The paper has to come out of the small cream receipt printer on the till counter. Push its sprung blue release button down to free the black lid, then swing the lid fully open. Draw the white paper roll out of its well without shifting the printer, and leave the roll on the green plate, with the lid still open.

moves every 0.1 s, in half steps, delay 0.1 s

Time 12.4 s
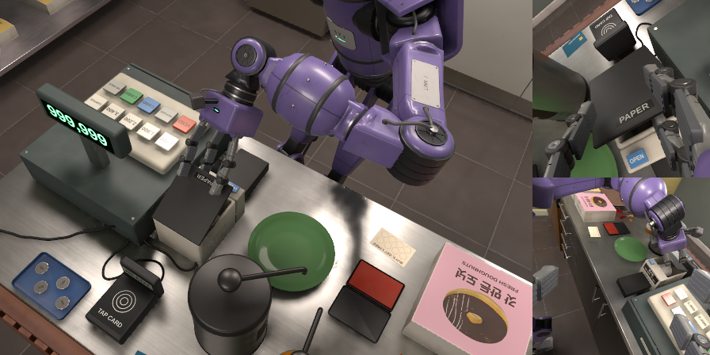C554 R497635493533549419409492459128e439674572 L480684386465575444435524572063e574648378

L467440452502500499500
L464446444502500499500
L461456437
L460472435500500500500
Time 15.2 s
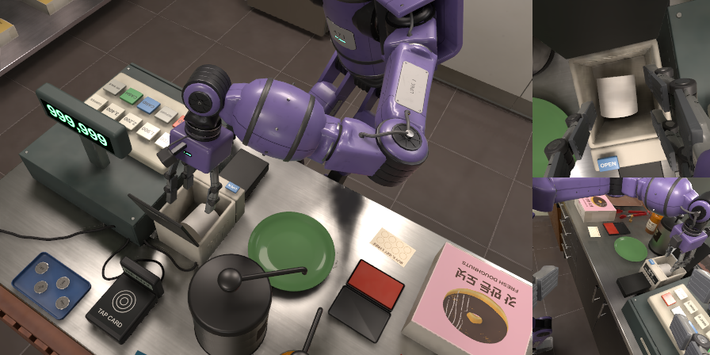C554 R497635493533549419409493458128e439674572 L475696382487597479415500553062e564655380

hold
L499506498504502495483
L502512499505504491500
L502520499509504485500
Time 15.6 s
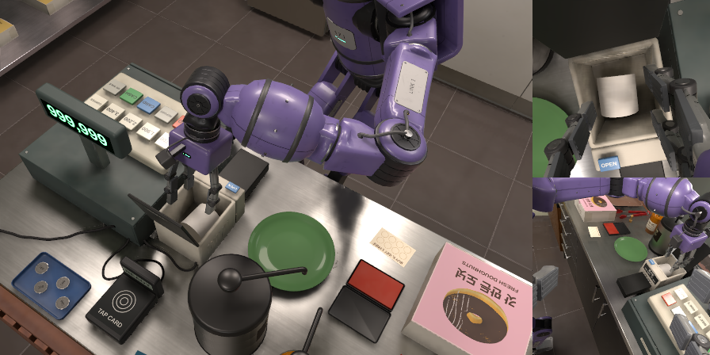C554 R497635493533549419409493458128e439674572 L475698382491598482416502555062e563656381

L502524499511506484500
L502526499511508481500
L503526498511508481500e472494509
L502528499511506484500e481486508
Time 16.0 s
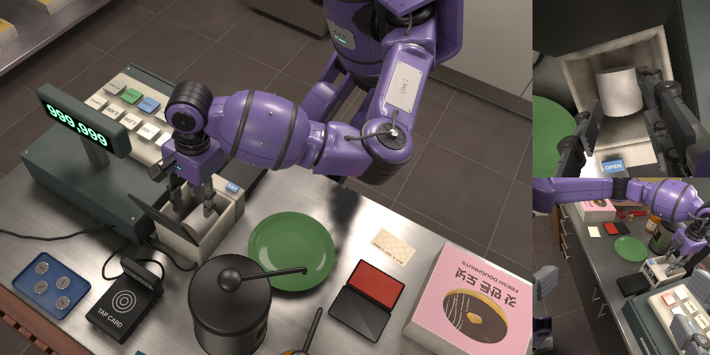C554 R497635493533549419409492459128e439674572 L476703382503599490420508559045e557656382

L503530498507504489500
L503530498504502495500
L502528499
L500516500501498502500
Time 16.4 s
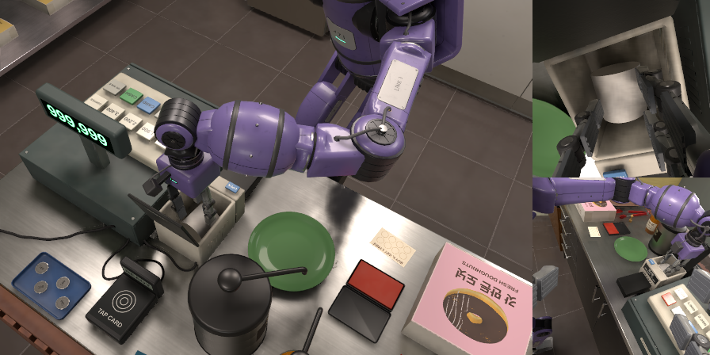C554 R497635493533549419409492459128e439674572 L476710381508599494421510561045e555657383

L498506501504494505500
L495500504507490509500
L494502505507486512500
L494502505506488511500
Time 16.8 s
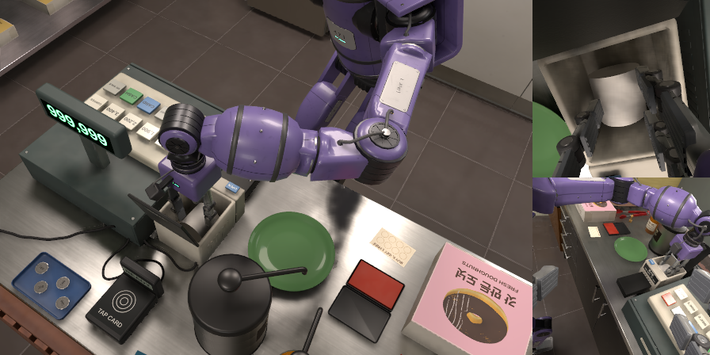C554 R497635493533549419409492458128e439674572 L475710382503600498417503556046e558658382

L497504502505492509500
L498504501501496507500
L500502503494500505519
L500502503491500505500
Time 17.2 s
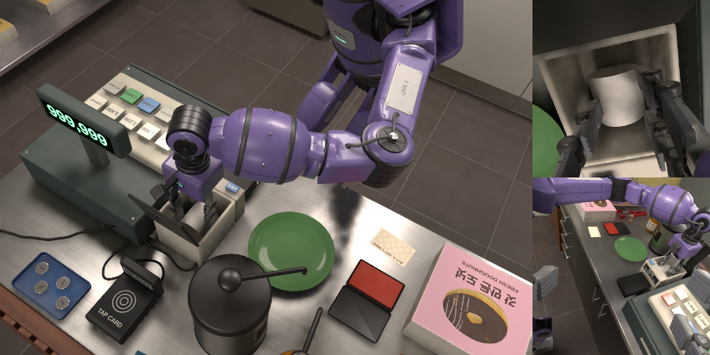C554 R497635493533549419409493458128e439674572 L475709382497600496415500553046e560659381

L501500502489500506500
hold
hold
hold
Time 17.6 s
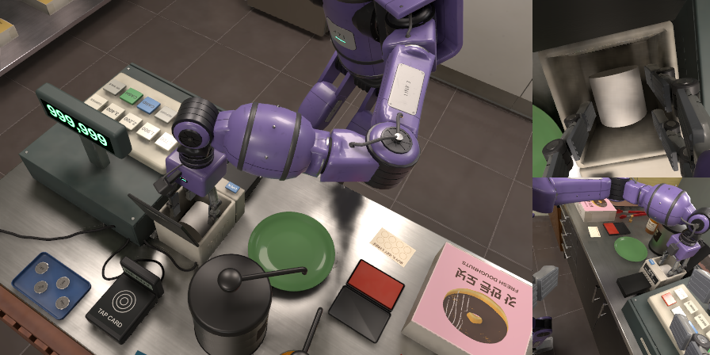C554 R497635493533549419409493458128e439674572 L475710382495600493415500553065e562658381

hold
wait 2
L500506500
L499514498
L499522498
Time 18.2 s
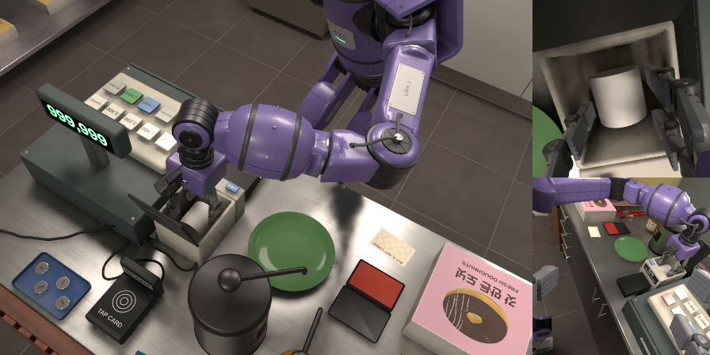C554 R497635493533549419409492458128e439674572 L475711382495600493415500553065e562659381

L499524498
L499522498
L499516498
L499510498
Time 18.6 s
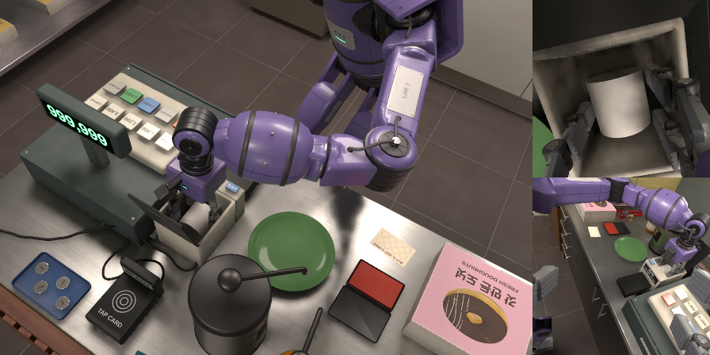C554 R497635493533549419409492458128e439674572 L475715382495600493415500553065e562661381

hold
hold
L500500500500500500490
L500500500500500500491
hold
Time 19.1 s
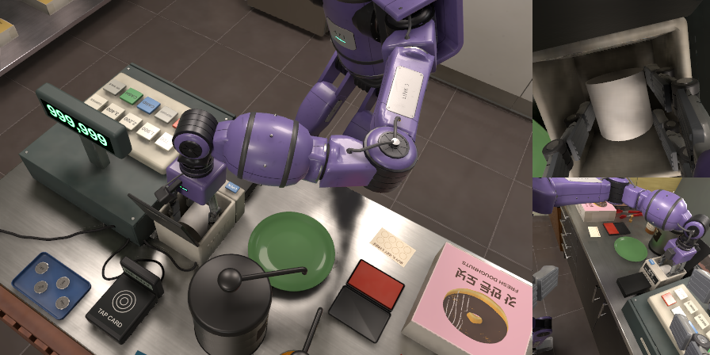C554 R497635493533549419409493458128e439674572 L475716382495600493415500553065e562661381

hold
hold
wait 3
L500490500
L500476500
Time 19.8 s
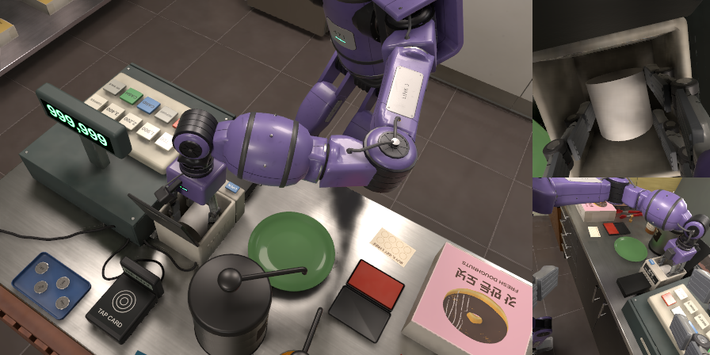C554 R497635493533549419409493458128e439674572 L475716382495600493415500553064e562661381

L500458500
L500446500
L498434501
L498426501
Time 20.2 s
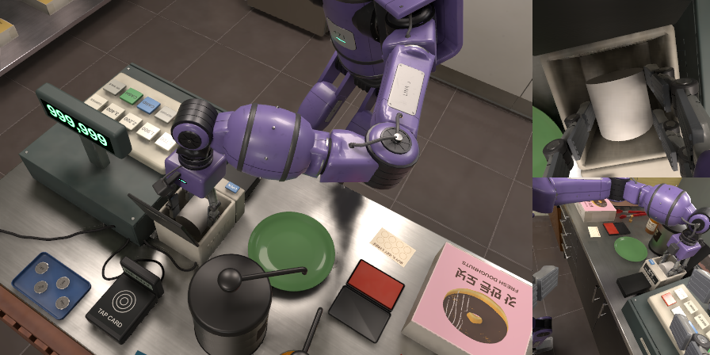C554 R497635493533549419409493458128e439674572 L475704382495600493415500553064e561656381

L503420500
L509422498500496503500
L525436493499486508500
L544452491501476514500
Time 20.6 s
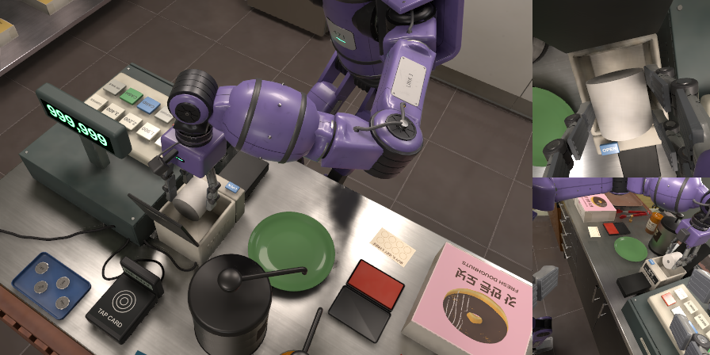C554 R497635493533549419409493458128e439674572 L476690382494600492414498551064e563649381

L554474488502472519500
L556490487502470519500
L554500488501470517500
L554500488501470517500
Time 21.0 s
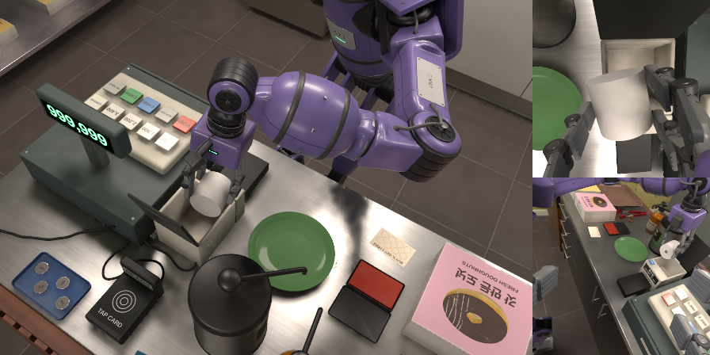C554 R497635493533549419409493458128e439674572 L488685379482598490406486531064e582649377

L556500487502470519500e591490500
L556500487502470519500
L557500489502470519500
L556504487502470519500
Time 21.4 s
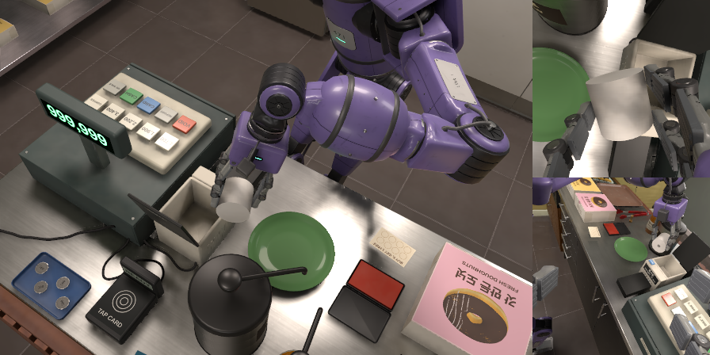C554 R497635493533549419409493458128e439674572 L501685376469594484405470506064e602647378

L556506487502472519500
L556510487501472517500
L556518487501470517500
L556530487501470517500
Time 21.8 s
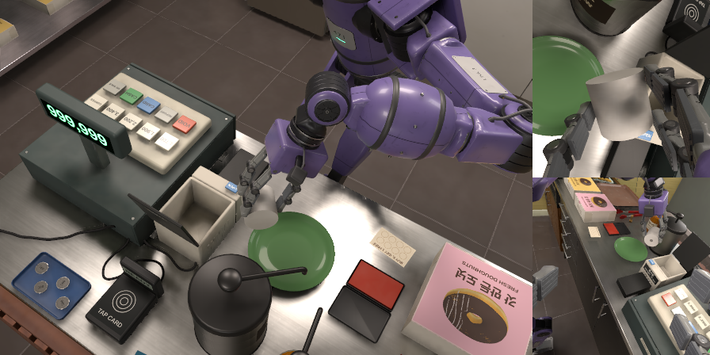C554 R497635493533549419409493458128e439674572 L512687373462590478410458488064e622642384

L556546487502470519500
L554558488502472519500
L545564490501476514500
L537562492500480510500
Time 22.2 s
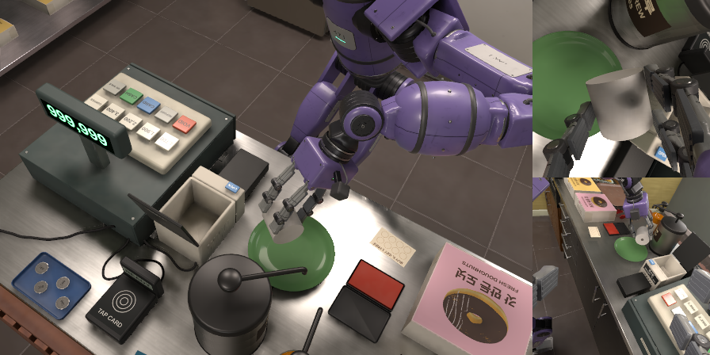C554 R497635493533549419409493458128e439674572 L525700370455583469423446467064e636635393

L523548494501486507500
L516528498501492504500
L507512499
hold
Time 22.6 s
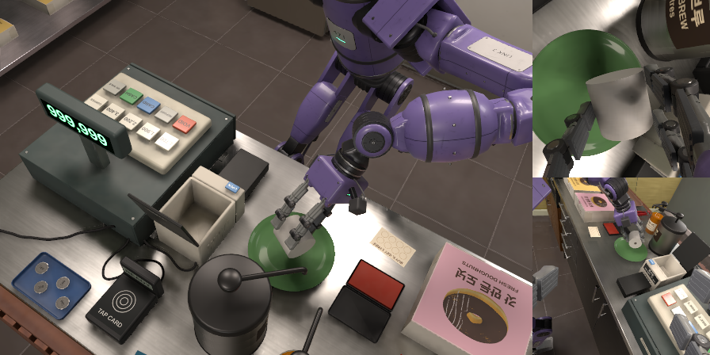C554 R497635493533549419409493458128e439674572 L528707370454582466427443461064e638634395

hold
L500498500498500501500
hold
hold
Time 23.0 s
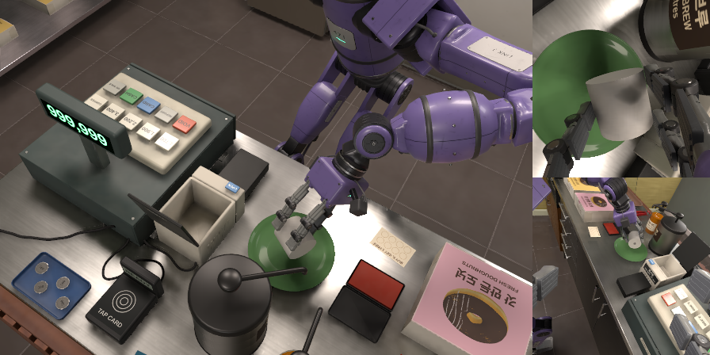C554 R497635493533549419409493458128e439674572 L528707370454582465428443462064e638634395

L500510500
L500522500
L498534501
L498540501
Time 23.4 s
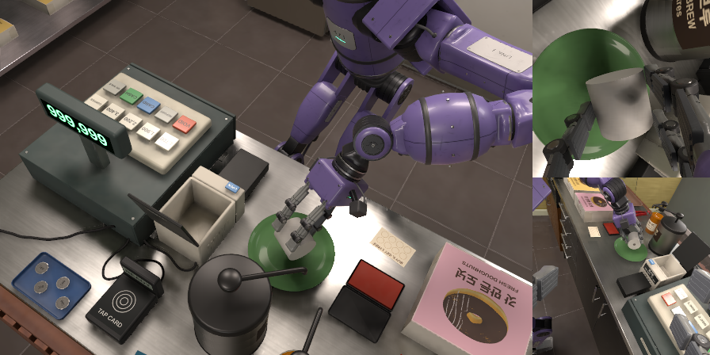C554 R497635493533549419409493458128e439674572 L528710370454582465428443462064e637636394

L500536503
L501524502
hold
L500502500
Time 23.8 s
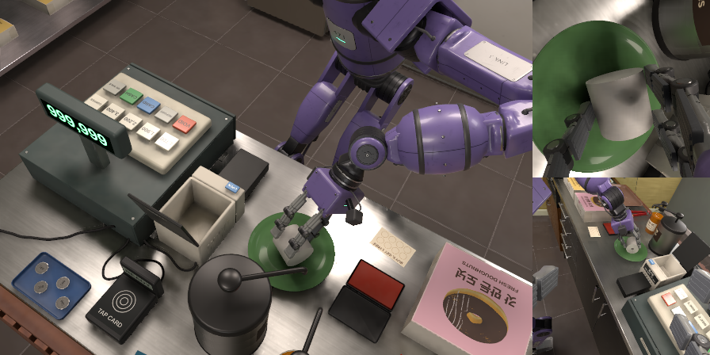C554 R497635493533549419409493458128e439674572 L528717370454581465428443462064e637639392

hold
hold
L500500500500500500512
hold
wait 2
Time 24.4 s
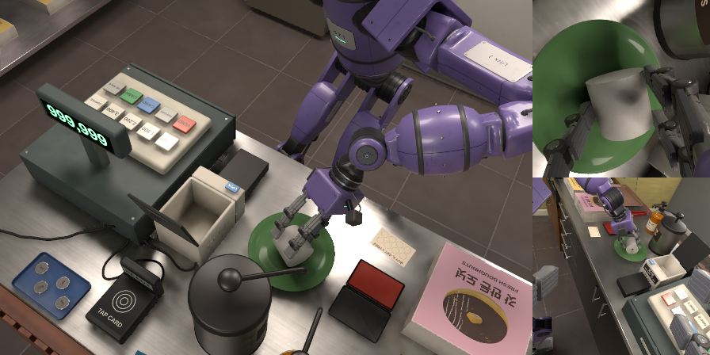C554 R497635493533549419409493458128e439674572 L528717370454582465428443462075e636639392

hold
hold
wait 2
L501496502
L505490504
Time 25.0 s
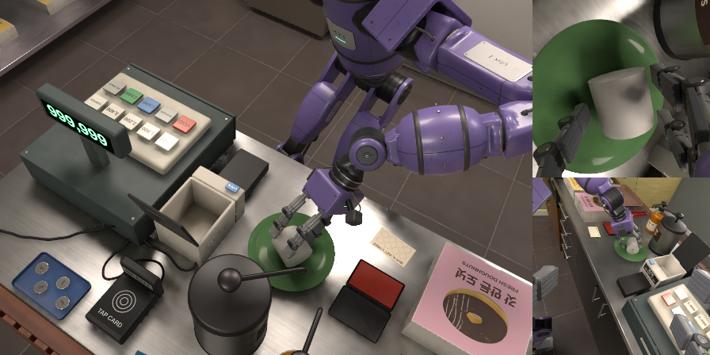C554 R497635493533549419409493458128e439674572 L528717370454582465428443462076e637638392

L512478509
L518466514
L521452517
L519440515
